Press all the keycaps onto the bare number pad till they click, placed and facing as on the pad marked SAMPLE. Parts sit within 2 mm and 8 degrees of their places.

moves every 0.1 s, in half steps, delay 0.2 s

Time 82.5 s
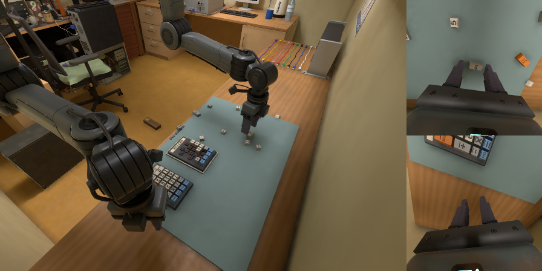C545 R472612290500600500600500498028e397556339 L547625383500600500566500575047e477557438

hold
L498502501
hold
hold
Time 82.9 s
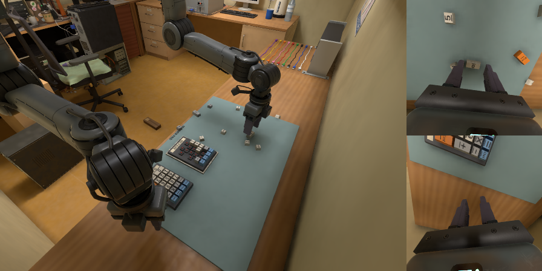C545 R472612290500600500600500498028e397556339 L547625383500600500566500575047e477557438

L497510499500502500500
L497518499
L499522498
L500522500
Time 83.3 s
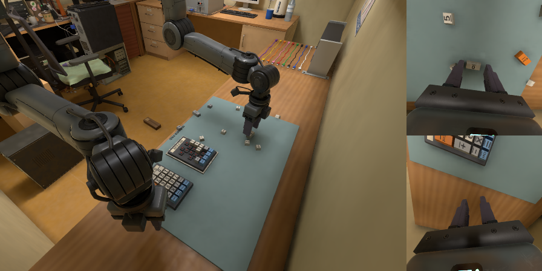C545 R472612290500600500600500498028e397556339 L547627383500600500567500574047e478557438

L500518500
L500508500498500501482
L499502498
hold
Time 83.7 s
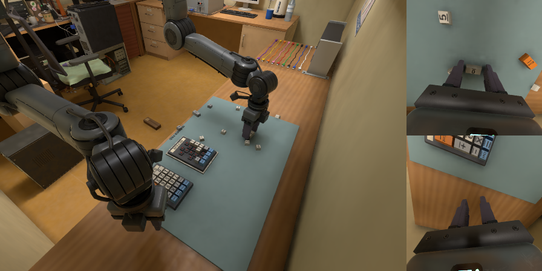C545 R472612290500600500600500498028e397556339 L547631383500600500567500574047e479557438

hold
hold
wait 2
L500492500
L498480501
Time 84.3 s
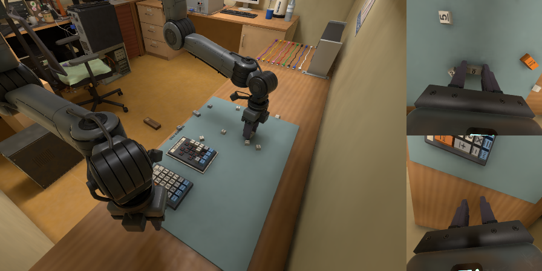C545 R472612290500600500600500498028e397556339 L547631382500600500567501574035e478557438

L489464497
L472454493500498500500
L447462486502496499500
L423474482502494499500
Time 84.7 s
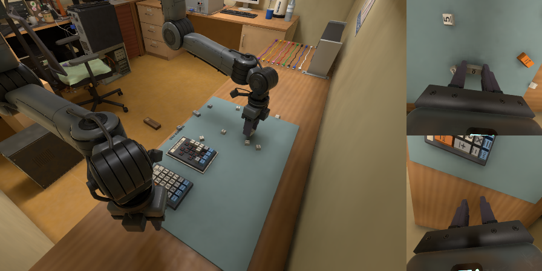C545 R472612290500600500600500498028e397556339 L544624382500600500566500575035e475557439

L404488477500492500500
L394498473498490501500
L390500469498490501500
L388500470500490500500
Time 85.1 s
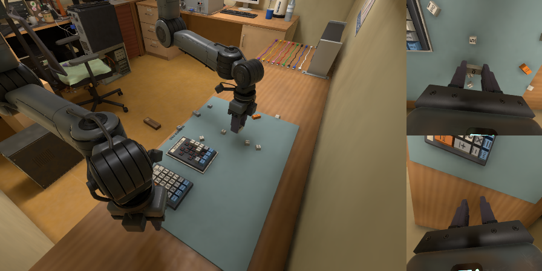C545 R472612290500600500600500498028e397556339 L527620377500600500563500578035e467557447

L389500472500490500500
L390502474501490502500
L400502475499490503500
L415502477498492501500
